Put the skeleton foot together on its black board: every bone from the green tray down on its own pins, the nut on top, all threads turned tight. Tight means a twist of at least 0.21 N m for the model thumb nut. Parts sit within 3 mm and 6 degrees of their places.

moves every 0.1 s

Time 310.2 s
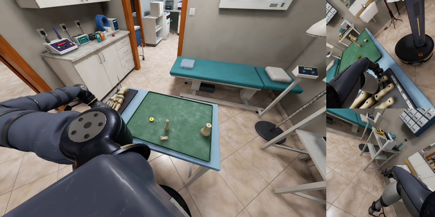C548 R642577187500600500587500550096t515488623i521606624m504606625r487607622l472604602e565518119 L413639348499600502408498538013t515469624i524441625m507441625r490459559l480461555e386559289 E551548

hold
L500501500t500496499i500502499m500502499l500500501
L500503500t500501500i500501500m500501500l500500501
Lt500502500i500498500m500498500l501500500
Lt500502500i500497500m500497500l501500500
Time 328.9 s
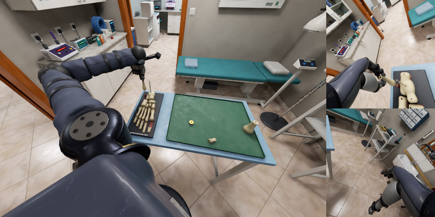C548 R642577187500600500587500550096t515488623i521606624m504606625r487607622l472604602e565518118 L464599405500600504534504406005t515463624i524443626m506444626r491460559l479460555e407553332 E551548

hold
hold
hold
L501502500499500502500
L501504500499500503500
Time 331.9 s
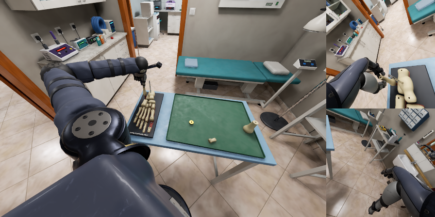C548 R642577187500600500587500550096t515488623i521606624m504606625r487607622l472604602e565518118 L464610404497600503534504406015t515468625i524438626m506439626r491460559l479460555e408553333 E551548

Li500499499m500498499r499499504l500500503
Lr499499504
Lr500500504
L500497500r500500502l500500502
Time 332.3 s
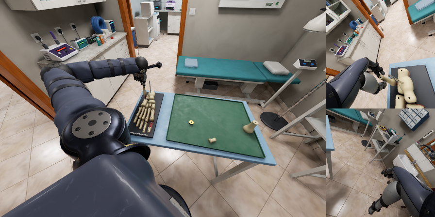C548 R642577187500600500587500550096t515488623i521606624m504606625r487607622l472604602e565518118 L464610404497600503534504406017t515469625i524437625m506438625r490459564l479460558e408553333 E551548

L500491500r500500502
L500487500
L501486500
L502483499i500501500
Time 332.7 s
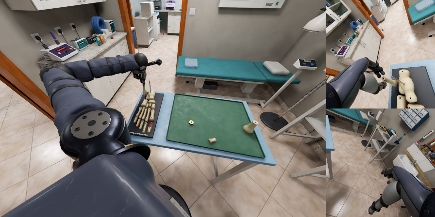C548 R642577187500600500587500550096t515488623i521606624m504606625r487607622l472604602e565518118 L465606404497600503534504406017t515469625i524437625m506438625r490460566l479461560e408553333 E551548

L505478498
L514476495
L529478491
L543484487499501500500
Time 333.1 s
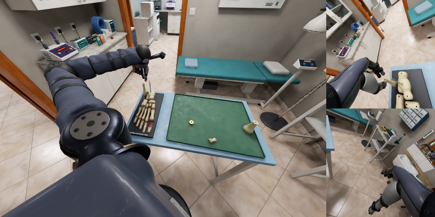C548 R642577187500600500587500550096t515488623i521606624m504606625r487607622l472604602e565518118 L469597403497600503534504406016t515469625i524438625m506438625r490459566l479461560e411553336 E551548

L553492483
R501500500 L558499481499501500500
Re500499500 L560501480e542497527
L559502479500501500500
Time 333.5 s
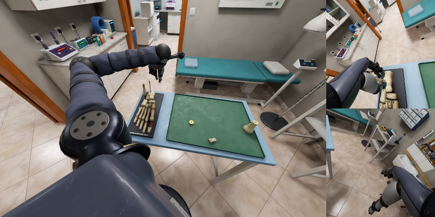C548 R642577187500600500587500550096t515488623i521606624m504606625r487607622l472604602e565518118 L495594394498600502533503405016t515469625i524438625m506438625r490459566l479461560e426553347 E551548

L558502477500501499500
L555508472499501499500
L553510468
L550513465499502500500e548503512
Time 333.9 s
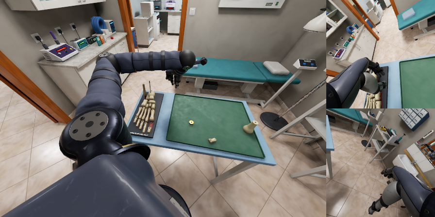C548 R642577187500600500587500550096t515488623i521606624m504606625r487607622l472604602e565518118 L519597383498600502531502405016t515469625i524438625m506438625r490459566l479461560e447553355 E551548

L547516462e547502509
L543519459500501499500e546504505
L540522457500501499500e547502502
Re500498501 L537524455499501499500e548491499
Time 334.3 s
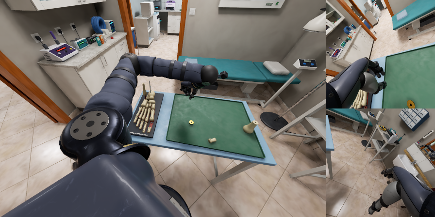C548 R642577187500600500587500550096t515488623i521606624m504606625r487607622l472604602e565518118 L536604368499600502530502405016t515469625i524438625m506438625r490459566l479461560e468554358 E551548

L534525454e551481495
L531526454499501500500e550486492
L530526453e550503489
L529527452499501500500e550507485
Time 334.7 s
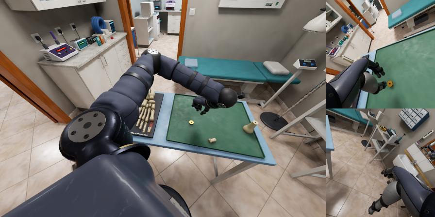C548 R642578187500600500587500550096t515488623i521606624m504606625r487607622l472604602e565517119 L552617346499600501528501404016t515469625i524438625m506438625r490459566l479461560e490551355 E551548

L529528452499501499500e552505480
L528527454e549510478
L527525455499501499500
L521524464
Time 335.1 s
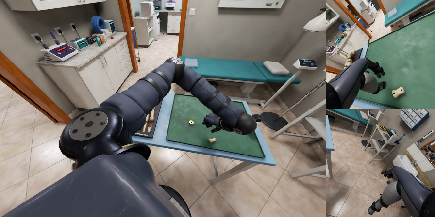C548 R642577187500600500587500550096t515488623i521606624m504606625r487607622l472604602e565518119 L563627328500600501528501404016t515469625i524438625m506438625r490459566l479461560e510555345 E551548

L513523478
L506518490
hold
L500502500
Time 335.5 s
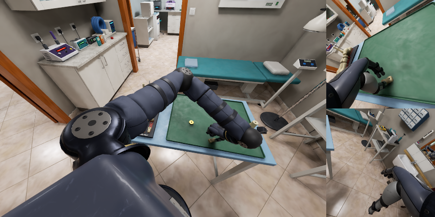C548 R642577187500600500587500550096t515488623i521606624m504606625r487607622l472604602e565517119 L568635319500600500527500404016t515469625i524438625m506438625r490459566l479461560e516561341 E551548

hold
hold
L500499500t500506500i500493500m500494500
hold
hold
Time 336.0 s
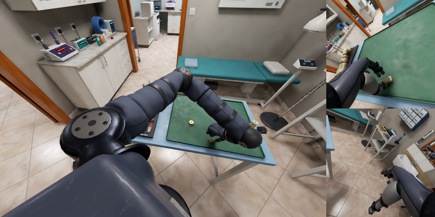C548 R642577187500600500587500550096t515488623i521606624m504606625r487607622l472604602e565517119 L569635320500600500527500404025t515473625i524433625m506433625r490459566l479461560e516561341 E551548

Lm500498500
hold
hold
L499503500
L499509501
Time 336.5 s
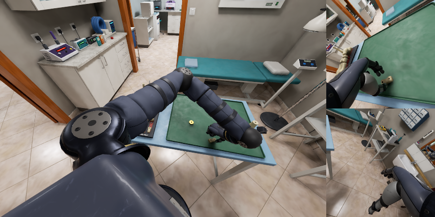C548 R642577187500600500587500550096t515488623i521606624m504606625r487607622l472604602e565517119 L568636320500600500527500404029t515475625i524431625m506431625r490459566l479461560e516561341 E551548

L499513501
L500513500500501500500
L500511500
L500510500
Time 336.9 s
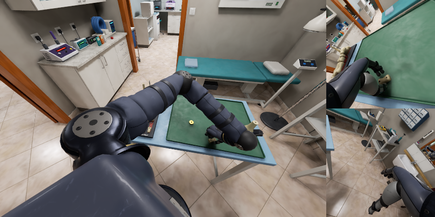C548 R642577187500600500587500550096t515488623i521606624m504606625r487607622l472604602e565517119 L568641320500600500526500403029t515475625i524431625m506431625r490459566l479461560e516564341 E551548

L500508500
hold
hold
hold
Lt500494500i500504500m500505500
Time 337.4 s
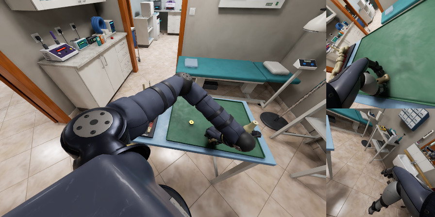C548 R642577187500600500587500550096t515488623i521606624m504606625r487607622l472604602e565517119 L568643320500600500526500403029t515475625i524431625m506431625r490459566l479461560e517565340 E551548

hold
Lt500494500i500504500m500505500
Lt500495500i500504500m500505500
Lt500495500i500504500m500505500
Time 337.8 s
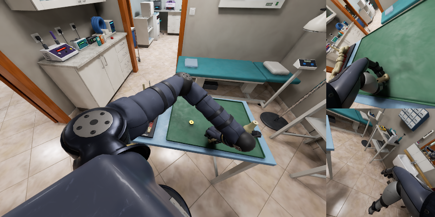C548 R642577187500600500587500550096t515488623i521606624m504606625r487607622l472604602e565517119 L568643320500600500526500403018t515469625i524436625m506437626r490459566l479461560e517565340 E551548

Lt500500499i500504500m500500499
Lt500500499i499505500m500499499
Lt500493498i499501500m500503499l500500499
Lt501488497i499501499m500506499r500500497l500500497
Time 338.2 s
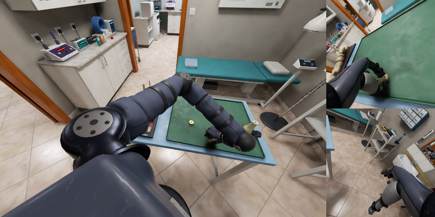C548 R642577187500600500587500550096t515488623i521606624m504606625r487607622l472604602e565517119 L568643320500600500526500403016t515469624i524439626m507437625r490460566l479461560e516565340 E551548

Lt501491498i500499499m500504499
Lt500493499i500502499r500500497
Lt500494499m499504499r500500497l501499498
Ll501499498
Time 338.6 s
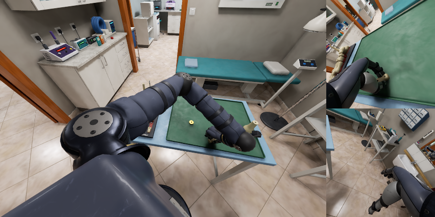C548 R642577187500600500587500550096t515488623i521606624m504606625r487607622l472604602e565517119 L568643320500600500526500403014t516467625i524437625m507438625r490460562l478460557e517565340 E551548

hold
Lr500499498l500500498
Ll501501500
hold
hold
Lm500504498
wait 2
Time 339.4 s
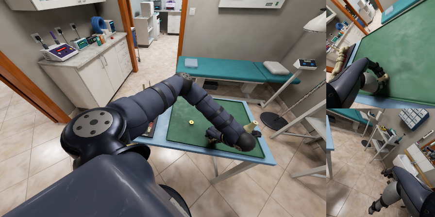C548 R642577187500600500587500550096t515488623i521606624m504606625r487607622l472604602e565517119 L568643320500600500526500403014t516467625i524438625m506438625r490459560l479460555e517565340 E551548

hold
hold
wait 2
L500495500e501495500
L500489500e502491500
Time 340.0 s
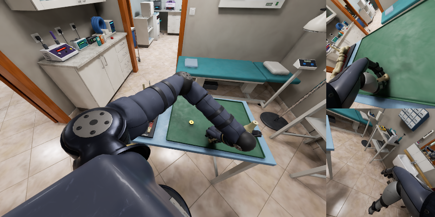C548 R642577187500600500587500550096t515488623i521606624m504606625r487607622l472604602e565518119 L568641320500600500526500404014t516467625i524438625m506438625r490459560l479460555e517564340 E551548

L499486500
L496486502500502500500
L491490506500506500500
L486494511500511500500
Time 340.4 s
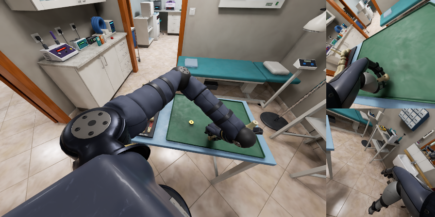C548 R642577187500600500587500550096t515488623i521606624m504606625r487607622l472604602e565517119 L566636321500600500520500402014t515467625i524438625m506438625r490459560l479460555e514560343 E551548

L480496516500515500500
L475497520499519500500
L469498523499522501500e455483523
L465497525500525501500e447482521
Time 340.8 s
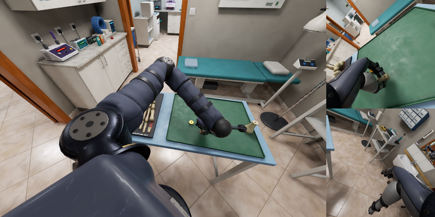C548 R642578187500600500587500550096t515488623i521606624m504606625r487607622l472604602e565518119 L554635330499600499491499400014t515467625i524438625m506438625r490459560l479460555e499555351 E551548

L464497525500526500500e438484520
L464497524500526500500
L463497522500526500500e423496510
L462498519499526500500e414508502
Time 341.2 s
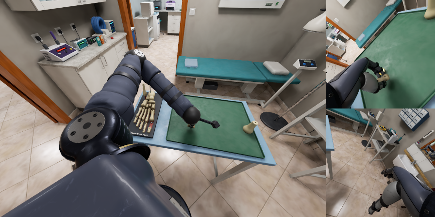C548 R642578187500600500587500550096t515488623i521606624m504606625r487607622l472604602e565517119 L539634340499600499453499412014t515467625i524438625m506438625r490459560l479460555e470551358 E551548

L461497517499526500500e412510492
L460497514500527501500e416507483
L459496511500527501500e421507473
L459497508500526500500
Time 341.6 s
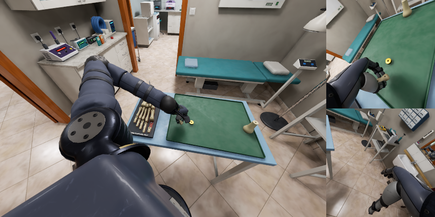C548 R642577187500600500587500550096t515488623i521606624m504606625r487607622l472604602e565518119 L522633345498600499423498437014t515467625i524438625m506438625r490459560l479460555e434554351 E551548

L458497505500526500500
L458497502500527500500
Re500500500 L459498500500526500500e453497461
Re500500500 L461498499500524500500e466486467
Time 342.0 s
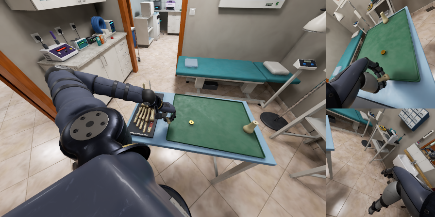C548 R642577187500600500587500550096t515488623i521606624m504606625r487607622l472604602e565518119 L506632346498600500406498466014t516467625i524438625m506438625r490459560l479460555e409555334 E551548

L462498498500523501500e476479472
L465497498501522500500
L465498497500522500500
L463499497500523501500
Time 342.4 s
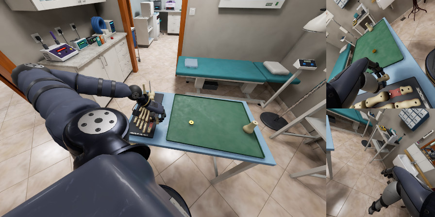C548 R642578187500600500587500550096t515488623i521606624m504606625r487607622l472604602e565518119 L488631345498600502400498502014t515467625i524438625m506438625r490459560l479460555e399548322 E551548

L466501496500521500500
L477510496499515500500
L488515498500508500500
L496511500
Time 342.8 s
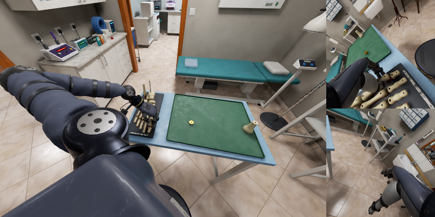C548 R642578187500600500587500550096t515488623i521606624m504606625r487607622l472604602e565518119 L479635344498600502402498520014t515467625i524438625m506438625r490459560l479460555e396548318 E551548

hold
hold
hold
hold
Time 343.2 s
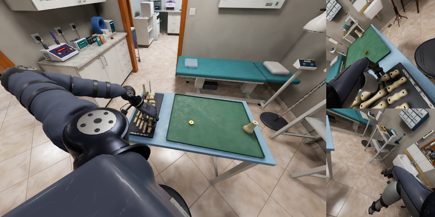C548 R642578187500600500587500550096t515488623i521606624m504606625r487607622l472604602e565518119 L479635344498600502402498520014t515467625i524438625m506438625r490459560l479460555e397548318 E551548

L501503499500501501500
L501505499
L501505500
L500504500
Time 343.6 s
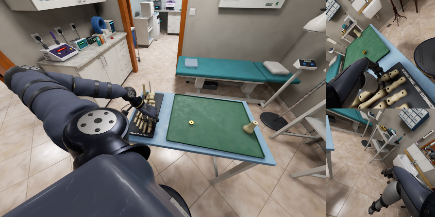C548 R642578187500600500587500550096t515488623i521606624m504606625r487607622l472604602e565518119 L480637343497600502402497521014t515467625i524438625m506438625r490459560l479460555e397548319 E551548

L500504500
L500503500
L500502500
hold
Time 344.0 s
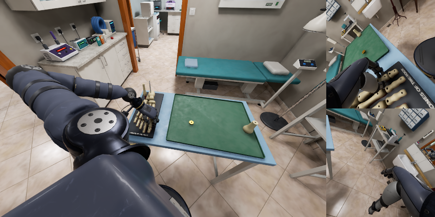C548 R642578187500600500587500550096t515488623i521606624m504606625r487607622l472604602e565518119 L480638343497600502402497521014t515467625i524438625m506438625r490459560l479460555e398548320 E551548

hold
hold
Lt500497499i500501499m500502499
Lt499500500i500501500m500501500
Lt500502500i500498500m500498500
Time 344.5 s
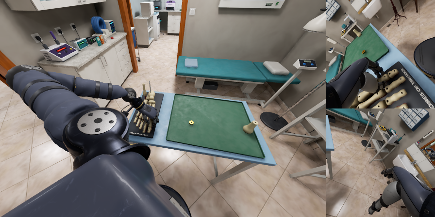C548 R642578187500600500587500550096t515488623i521606624m504606625r487607622l472604602e565518119 L480638343497600502402497521016t515468625i524438625m506438625r490459560l479460555e398548320 E551548

Lt500503500i500497500m500497500
Lt500504500i500495500m500496500
Lt500505500i500497500r500500502l500500501
Li500499500l500500502
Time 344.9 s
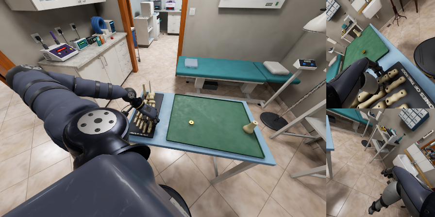C548 R642578187500600500587500550096t515488623i521606624m504606625r487607622l472604602e565518119 L480638343497600502402497521022t515471625i524433625m506434626r490459561l479460555e398548320 E551548

Lt500504500
L500497500t500504500
L499492500t500504500
L500488500t500504500
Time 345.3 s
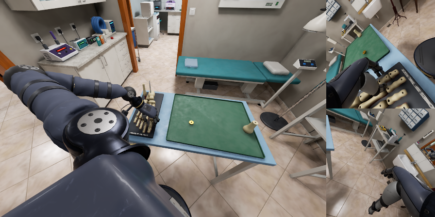C548 R642578187500600500587500550096t515488623i521606624m504606625r487607622l472604602e565518119 L480636343497600502402497521026t515475625i524434625m506433626r490459562l479460557e397548319 E551548

L501486500t500499500r500501501l500500501
L507487499r500500502l500500502
L515490499500499500500r500501503
L524493499500498500500r500500502e508507513
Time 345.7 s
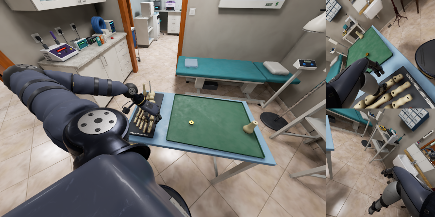C548 R642578187500600500587500550096t515488623i521606624m504606625r487607622l472604602e565518119 L484631343497600502402497520025t515473625i524434625m506433626r490460564l479461559e397548319 E551548

R500500500 L532495499500498500500r500500502l500500501e514507521
L540496499499497500500e521506529
L550496498499496500500r500500501e529510536
L558494497500496499500
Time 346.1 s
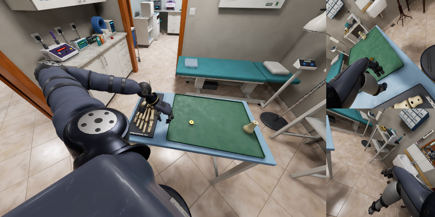C548 R642577187500600500587500550096t515488623i521606624m504606625r487607622l472604602e565517119 L503629343497600501401497515025t515473625i524434625m506433626r490459566l478461559e406551331 E551548

R501500501 L561493497500496499500
L562493497500495499500
L562493497500495499500
L562494497500495499500
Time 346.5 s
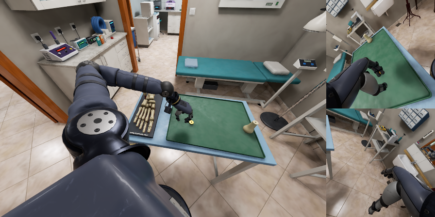C548 R642577187500600500587500550096t515488623i521606624m504606625r487607622l472604602e565518119 L526626342498600501401498510025t515473625i524434625m506433626r490460566l478461559e426557347 E551548

L562494497500495499500e559508525
L562493496500495499500
L562493497500495500500
L562494497500496500500
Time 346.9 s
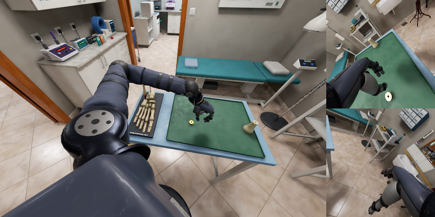C548 R642577187500600500587500550096t515488623i521606624m504606625r487607622l472604602e565518119 L556623340498600500400498502025t515473625i524434625m506433626r490460566l478461559e452561356 E551548

L561494497501496499500
L561493497501495499500e558501500
L561493497500495499500e560501495
L562494497500495499500e557499491
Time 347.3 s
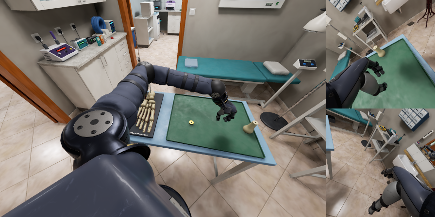C548 R642577187500600500587500550096t515488623i521606624m504606625r487607622l472604602e565517119 L583621339498600500400498495025t515473625i524434625m506433626r490460566l478461559e479562356 E551548

L562495497500496499500
L562494498501496499500
L561494498501495499500
L560494498500495499500
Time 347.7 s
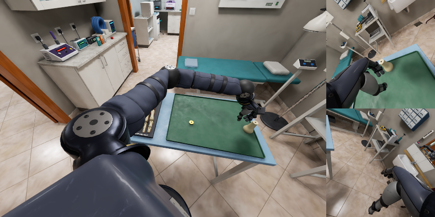C548 R642577187500600500587500550096t515488623i521606624m504606625r487607622l472604602e565517119 L610618338499600500401499488025t515473625i524434625m506433626r490460566l478461559e504562348 E551548

L557494498500496499500
L546500499501497499500
L529508500501498499500
L513511501
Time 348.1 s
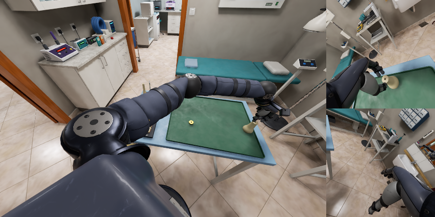C548 R642578187500600500587500550096t515488623i521606624m504606625r487607622l472604602e564518119 L626618337499600499401499485025t515473625i524434625m506433626r490460566l478461559e522564335 E551548

L503507502
L500502503
hold
L500500500
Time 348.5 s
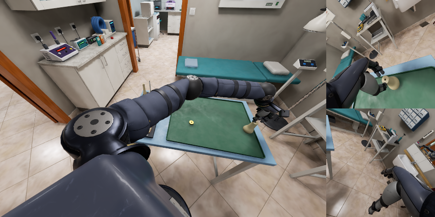C548 R642577187500600500587500550096t515488623i521606624m504606625r487607622l472604602e565518119 L628620337500600500401500485025t515473625i524434625m506433626r490460566l478461559e524565334 E551548

Lt500506500i500494501m500494500
hold
Li500495500
hold
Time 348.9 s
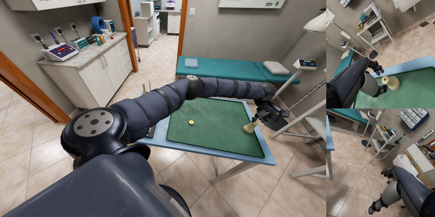C548 R642577187500600500587500550096t515488623i521606624m504606625r487607622l472604602e565518119 L628620337500600500401500485036t515479625i524428625m506428626r490460566l478461559e524565334 E551548

hold
hold
L500503500
L500509501500499499500
L500512501
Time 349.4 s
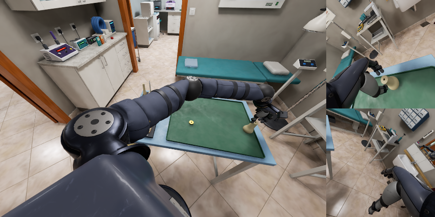C548 R642578187500600500587500550096t515488623i521606624m504606625r487607622l472604602e565518119 L628622337500600500401500484037t515479625i524428625m506427626r490460566l478461559e524566334 E551548

L500512501
L500511500
L500510500e502503498
L500507500500501500500e501500499
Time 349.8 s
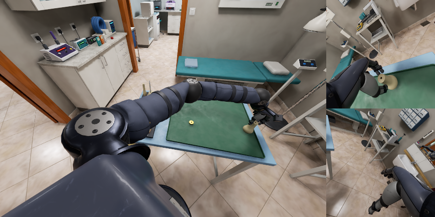C548 R642578187500600500587500550096t515488623i521606624m504606625r487607622l472604602e565518119 L628627338500600500401500484037t515479625i524428625m506427626r490460566l478461559e524568333 E551548

L500503500
hold
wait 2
Lt500494500i500505500m500506500
hold
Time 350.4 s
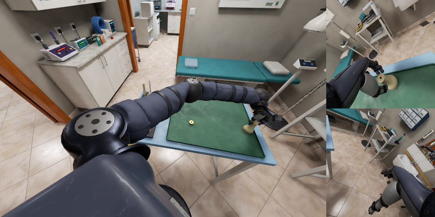C548 R642577187500600500587500550096t515488623i521606624m504606625r487607622l472604602e565518119 L628627338500600500401500485035t515478625i524429625m506428626r490460566l478461559e524568333 E551548

Lt500494500m500506500
Lt500495500i500505500m500506500
Lt500495500i500505500m500506500
Lt500500499i500505500m500501499
